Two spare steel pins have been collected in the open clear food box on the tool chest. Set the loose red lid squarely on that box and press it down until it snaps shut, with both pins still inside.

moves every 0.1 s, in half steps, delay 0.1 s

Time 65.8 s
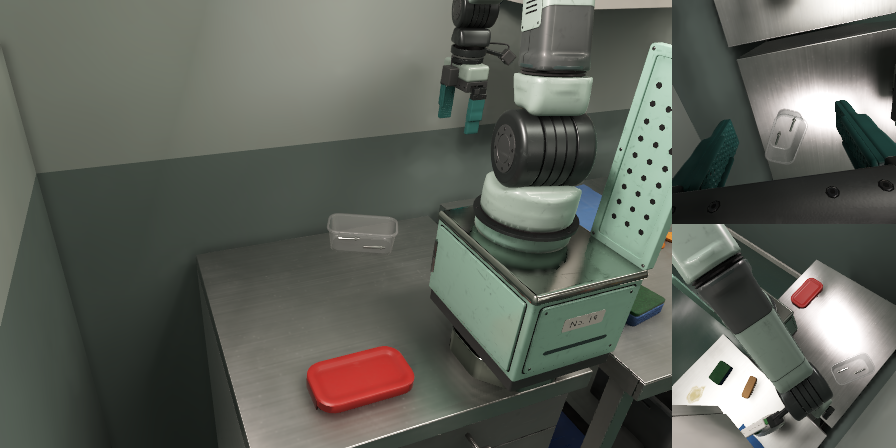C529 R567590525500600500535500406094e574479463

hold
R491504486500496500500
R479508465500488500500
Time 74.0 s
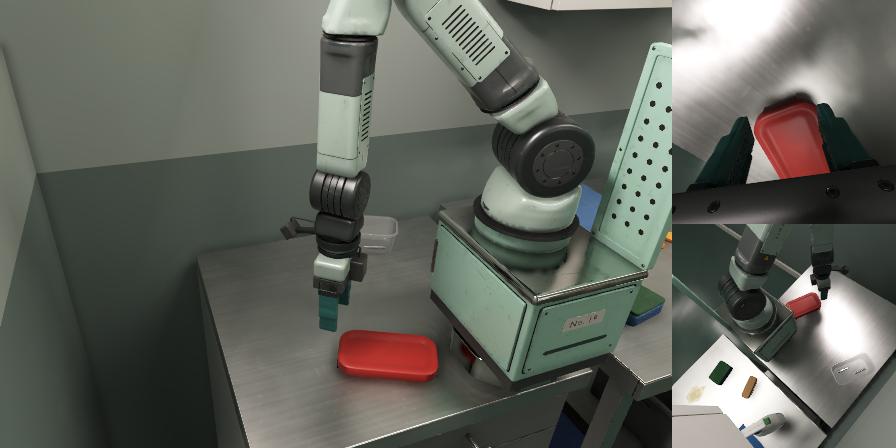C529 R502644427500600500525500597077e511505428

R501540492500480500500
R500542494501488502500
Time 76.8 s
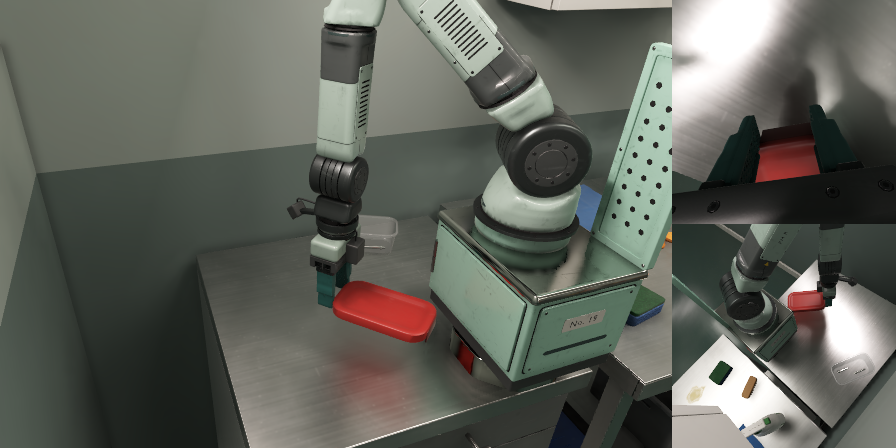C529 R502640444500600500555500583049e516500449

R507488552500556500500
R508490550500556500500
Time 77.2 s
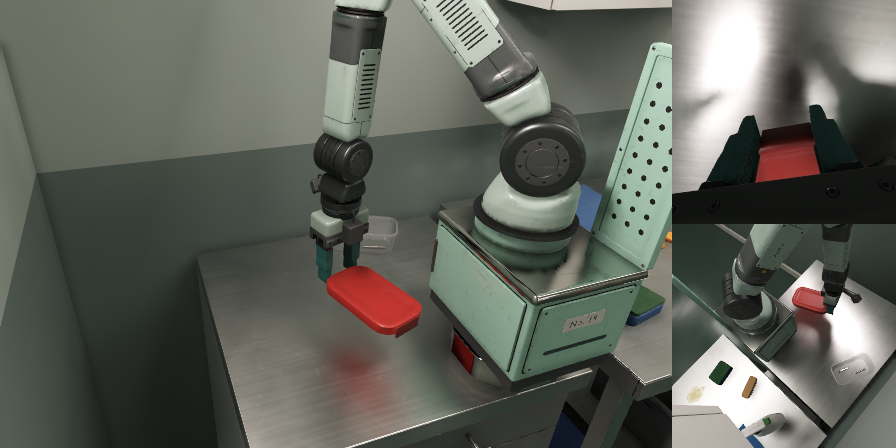C529 R504637455500600500585500552049e521498459

R513494544500554500500
R514494545500556500500
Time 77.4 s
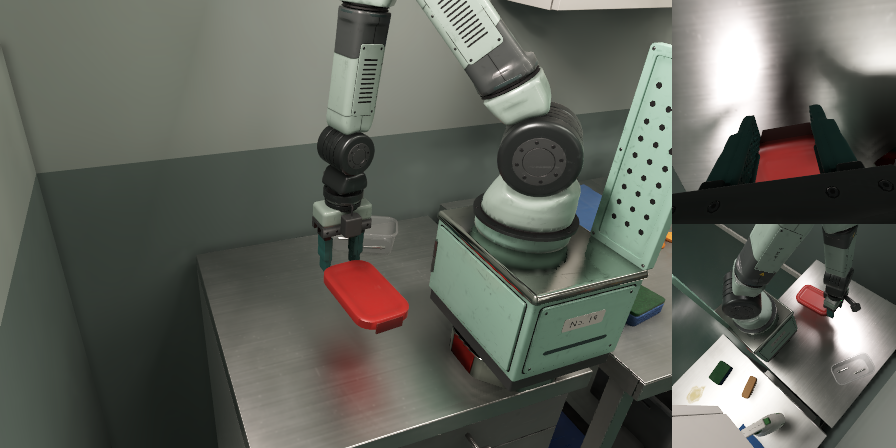C529 R505636460500600500594500534049e523498462

R514494545500558500500
R516494544500556500500
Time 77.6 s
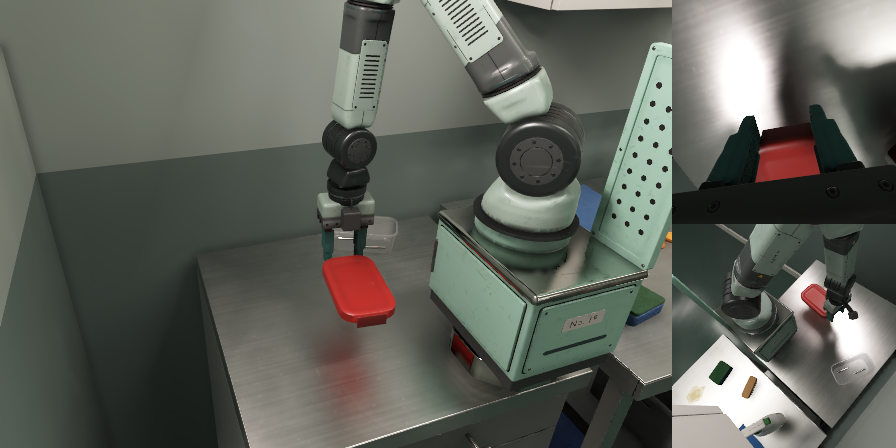C529 R507636465500600500599500512049e525497465

R519496544500556500500
R520496543499556498500
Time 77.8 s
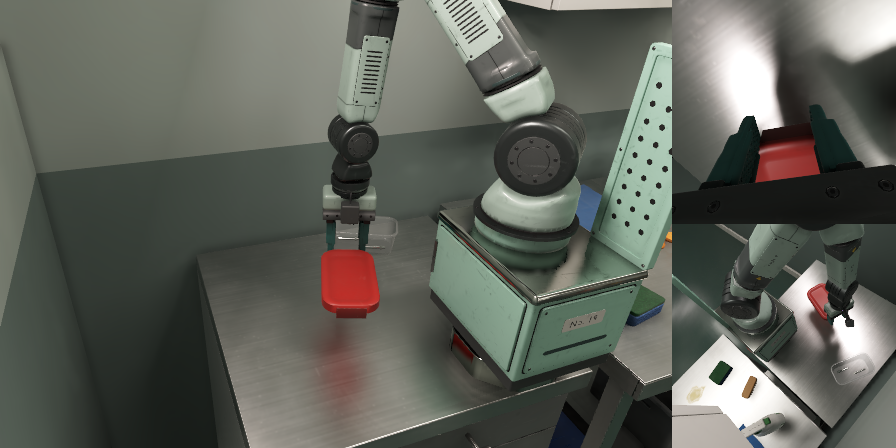C529 R509635469499600500600501491049e527497468

R522496542499556498500
R523496543500556500500
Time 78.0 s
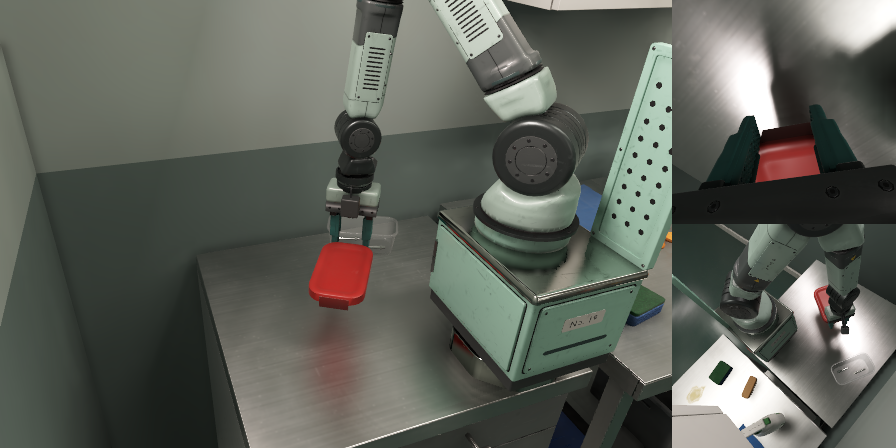C529 R511635474500600500595500470049e530496471

R526498543500556500500
R529498544500556500500
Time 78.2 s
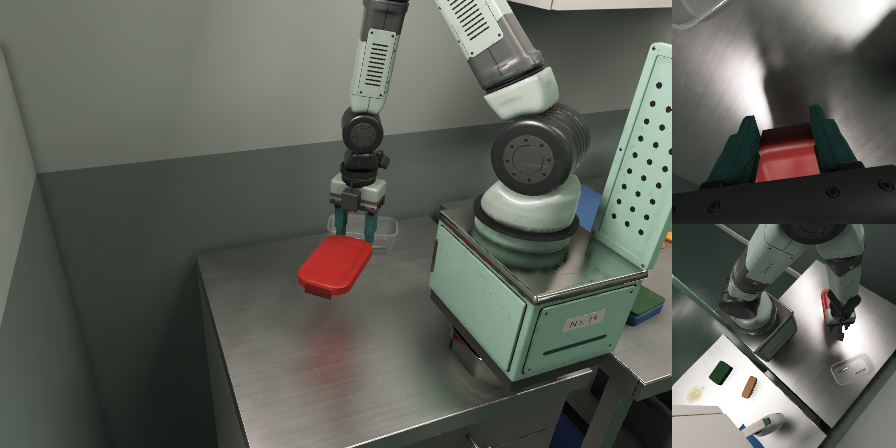C529 R514635479500600500587500451049e532496474

R532498544500558500500
R536498543500556500500
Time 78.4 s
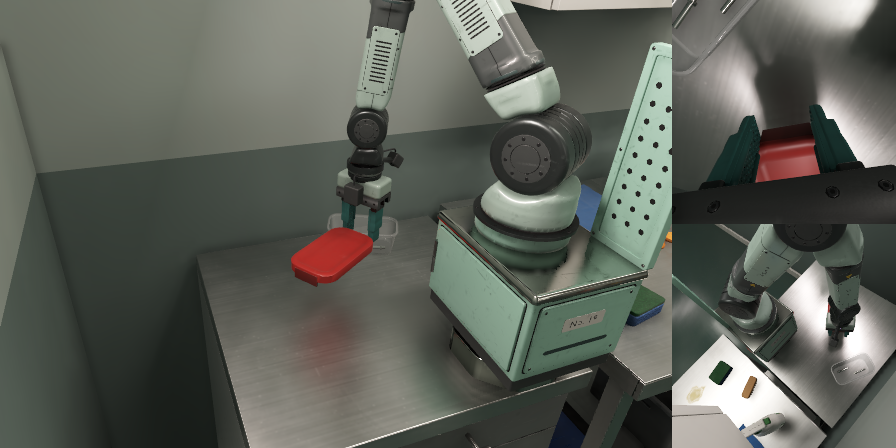C529 R517634484500600500574500433049e535496477

R539498546500556500500
R541498549502556499500
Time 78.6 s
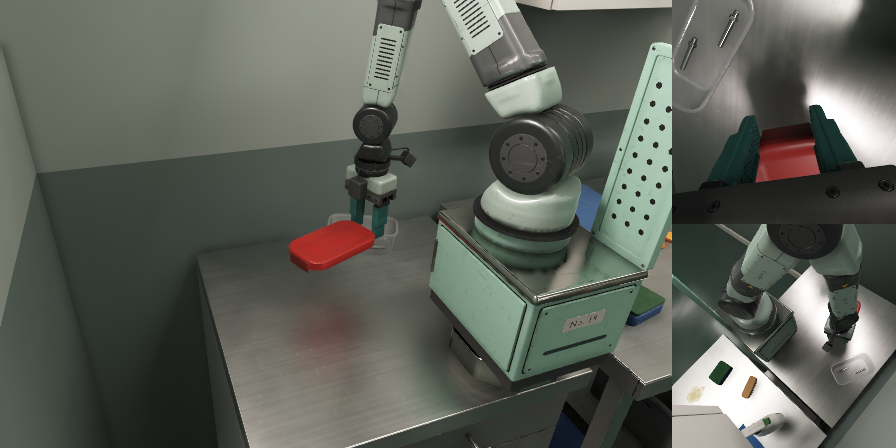C529 R521634488500600500558500419049e538496480

R537498550502550499500
R526498546500538500500
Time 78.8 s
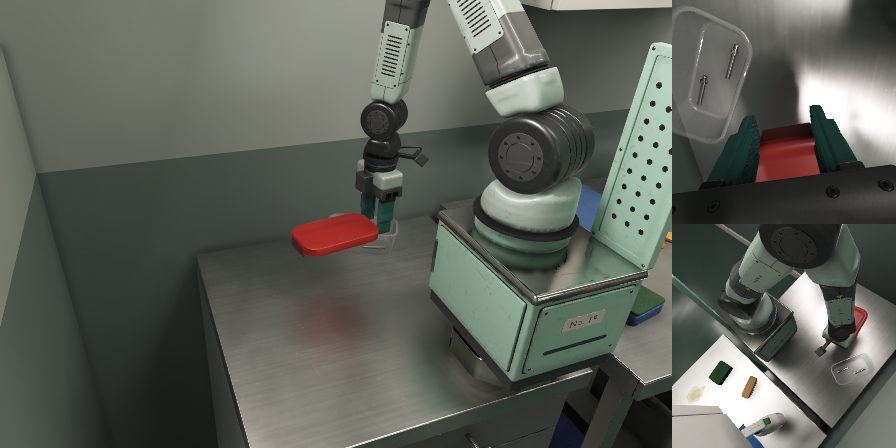C529 R525634492500600500544500410049e539496481

R516498538500528500500
R510500528500516500500
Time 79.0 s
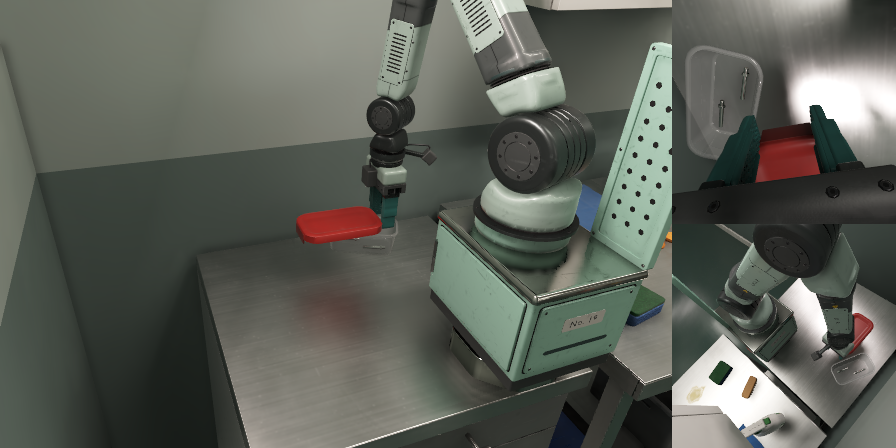C529 R528634498500600500527500404049e544496485

R507500518500508500500
hold
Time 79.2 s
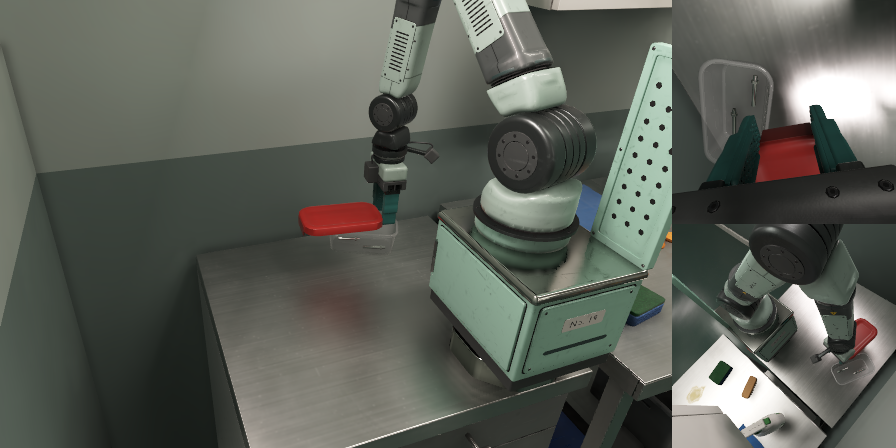C529 R529634501500600500522500403049e545496486

R498500501
hold
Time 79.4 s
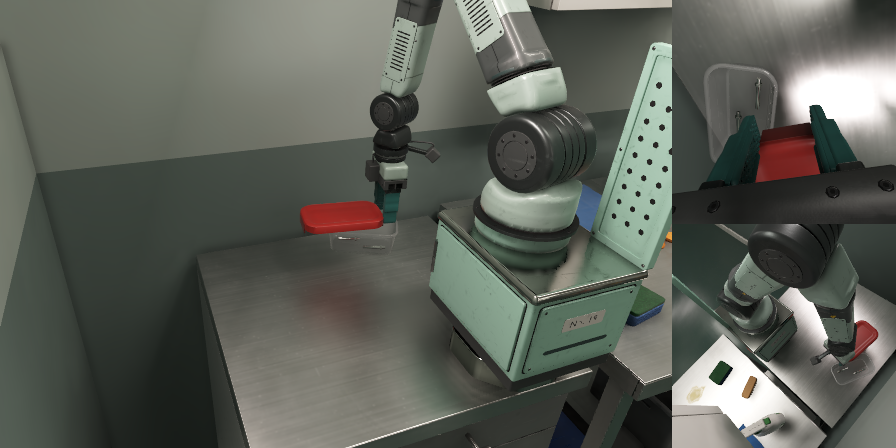C529 R529634502500600500522500402049e545496486

hold
R508500506502506499500
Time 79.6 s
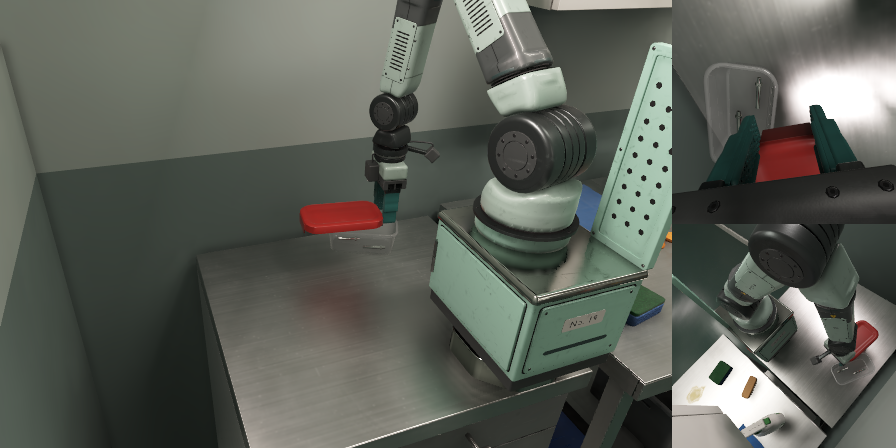C529 R529634502500600500522500402049e545496486

R517500517506512498500
R527500527509520495500
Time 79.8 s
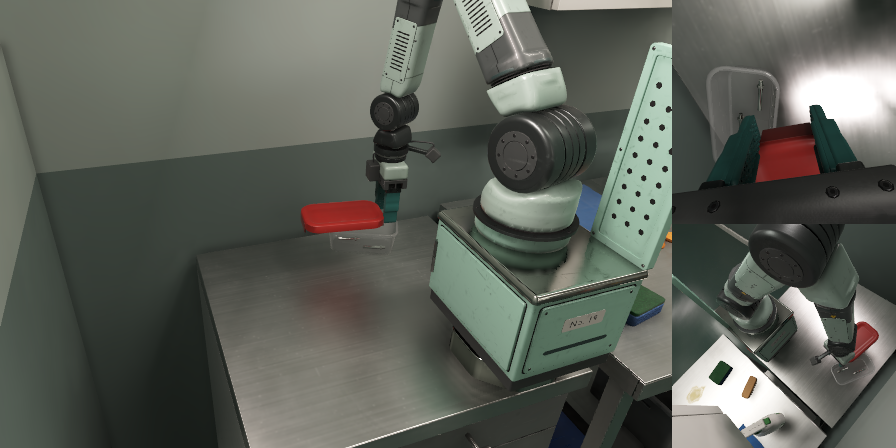C529 R531634503501600502518502402049e544496486

R534500531512530493500
R534500531514532491500
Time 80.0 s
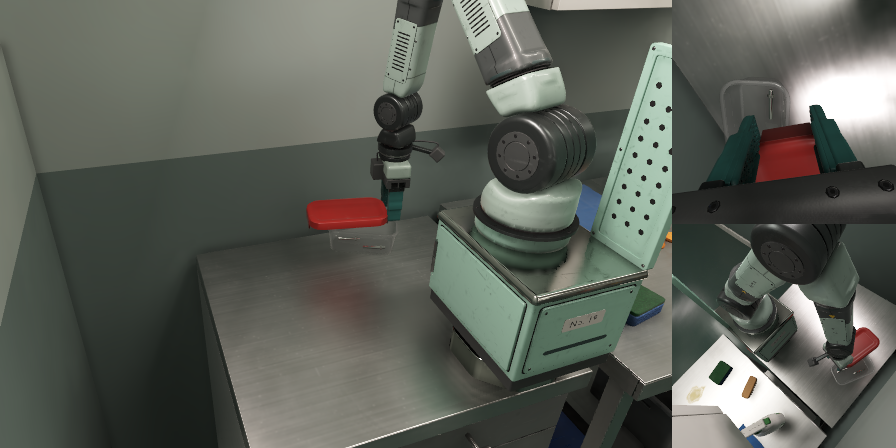C529 R535634507504600506507505400049e542497484

R532502528512526490500
R525506524509520492500
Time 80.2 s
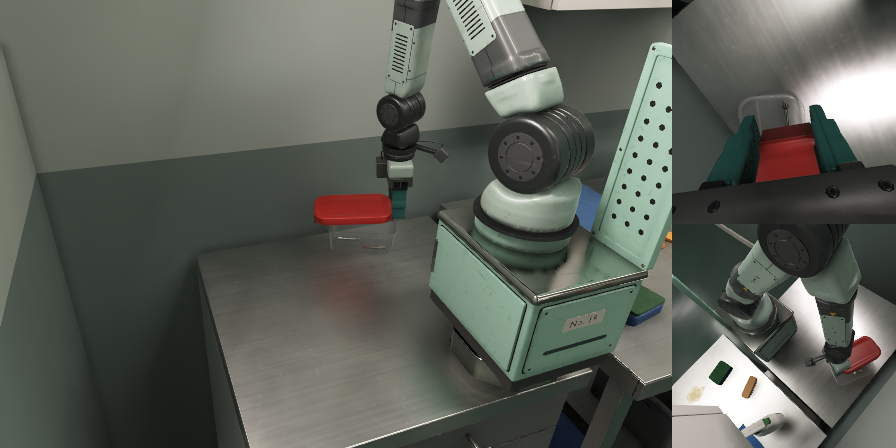C529 R538634510509599510497510401049e538497482

R518512519505512496500
R513520513502506499500
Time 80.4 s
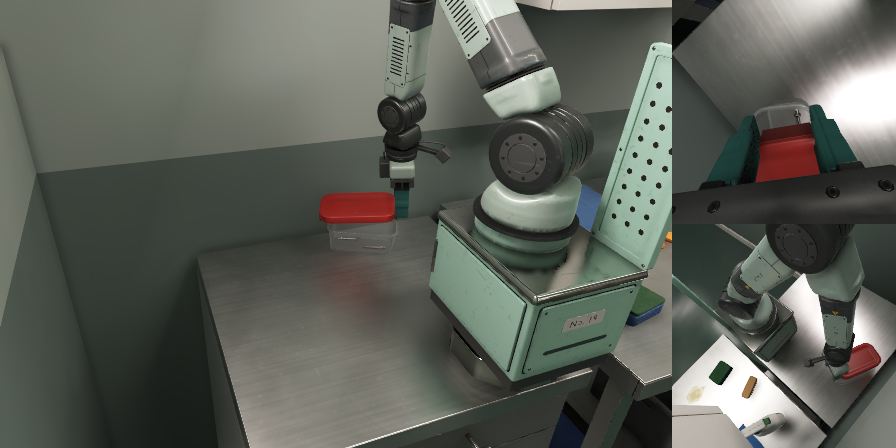C529 R540635512511599511492512401049e536499483

R508526506
R501526502
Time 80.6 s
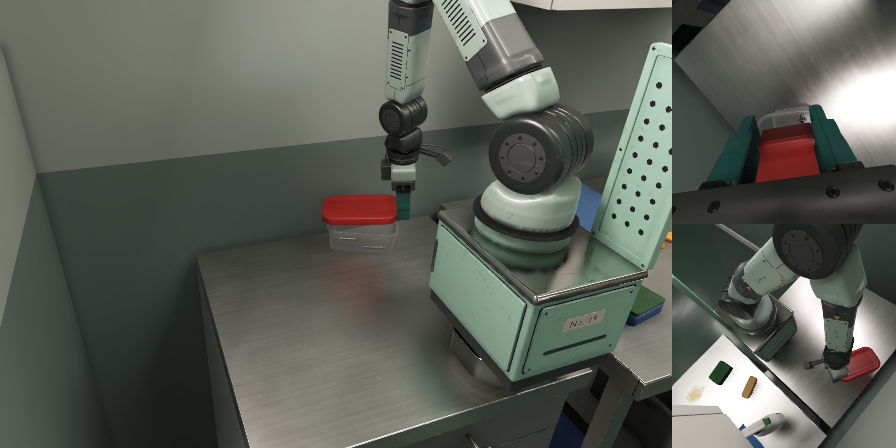C529 R541638513511599511491512401049e535501485

R500524500
R502520499
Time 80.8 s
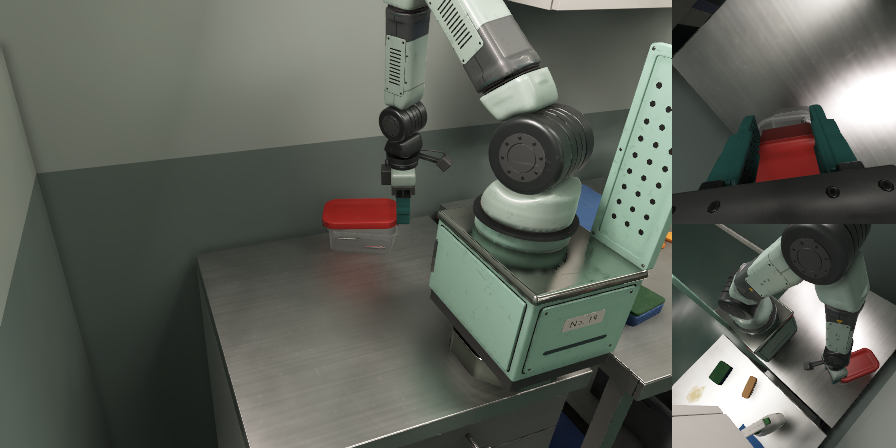C529 R541640513511599511491512401049e534502486

R500516500
R502510499
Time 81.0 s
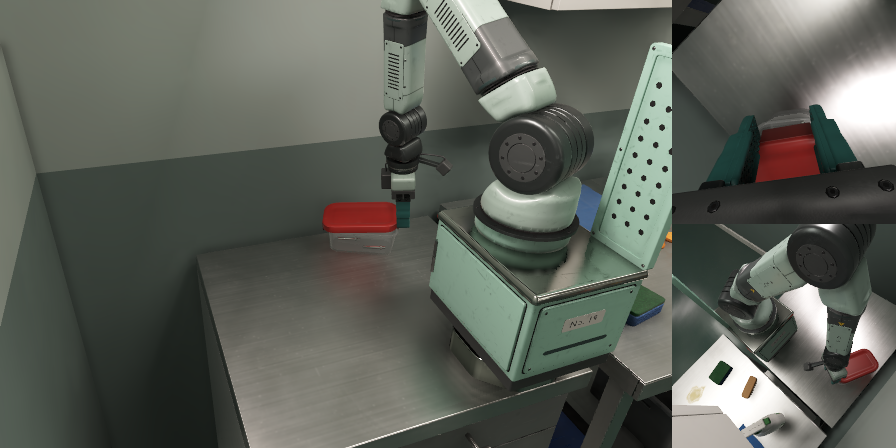C529 R541643513511599511491512401049e532505488

R506502500
R508502501
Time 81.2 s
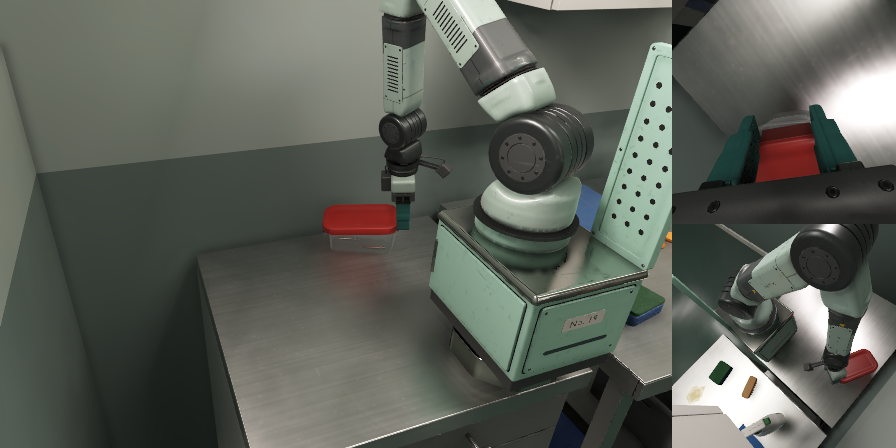C529 R542643513511599511491512401049e532505489

R507504502500500503500
R506510500501500507500
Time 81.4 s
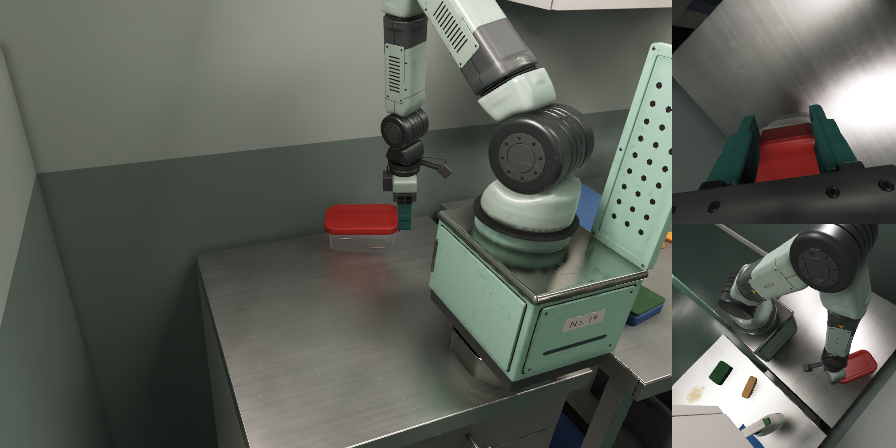C529 R543644513510599511491512401049e533506490

R504514502501500510500
R504516505501500510500
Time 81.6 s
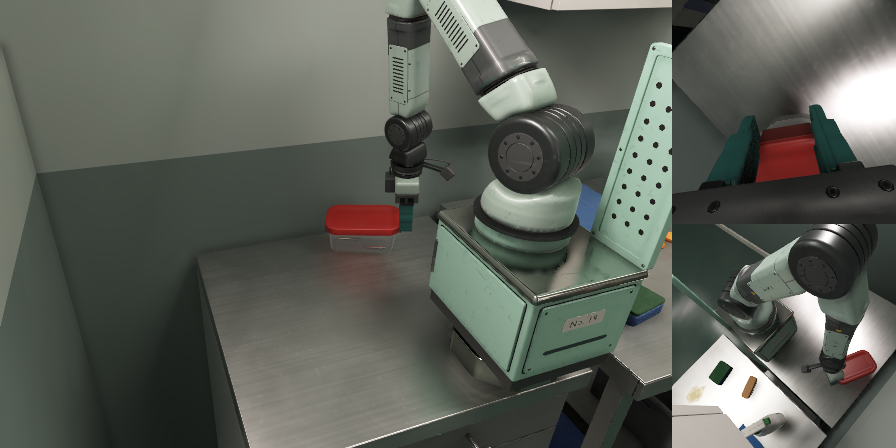C529 R543645513507599511490512401049e535507492

R502514506501500510500
R501510504501500507500
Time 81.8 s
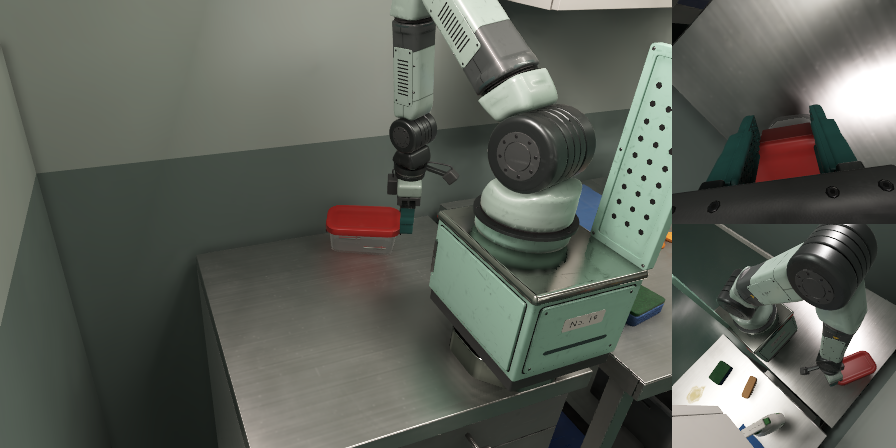C529 R543647514503599512490512401049e538508496

R502508506498500504500
R501506504493500504500
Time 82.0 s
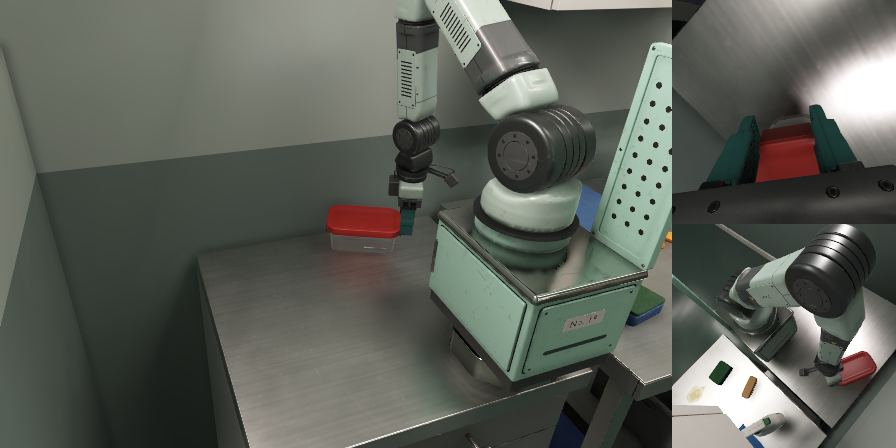C529 R544647514502599512490512401049e538508496

R503506503488500502500
R501504502487500500500
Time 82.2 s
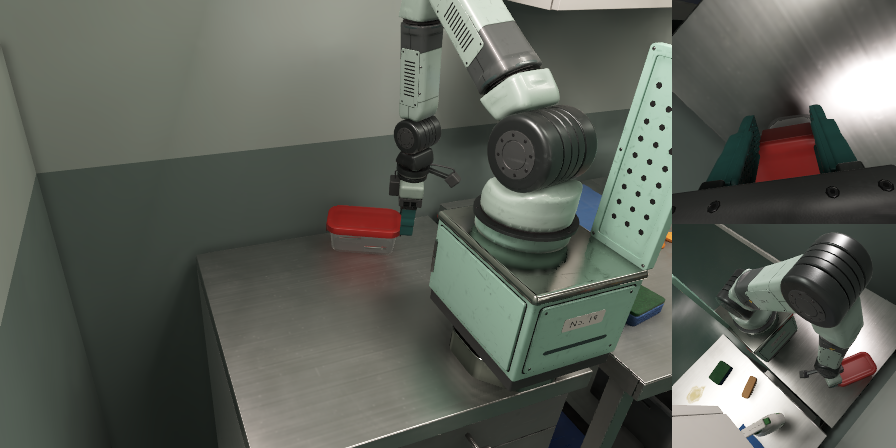C529 R544648514501600507490507401049e543509500

R501504502486500502500
hold
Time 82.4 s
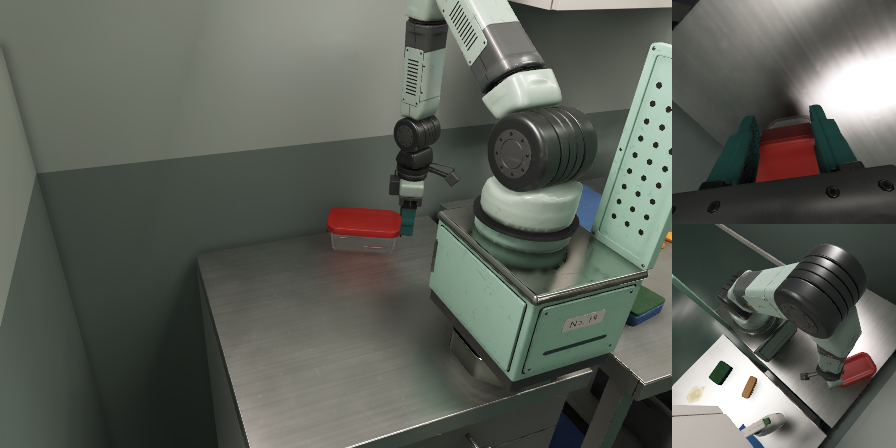C529 R544649515500600502490502401049e548509503

R500502503496500501500
R500500500
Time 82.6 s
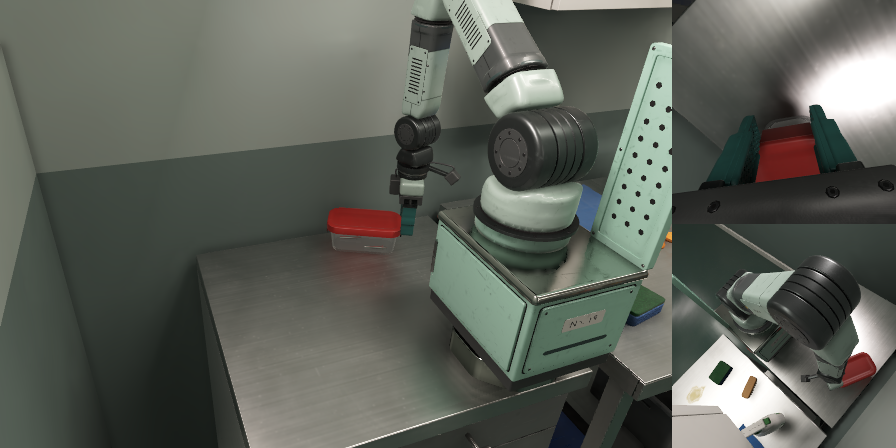C529 R544649515500600500490500401049e550510504

hold
R500500500501500502511
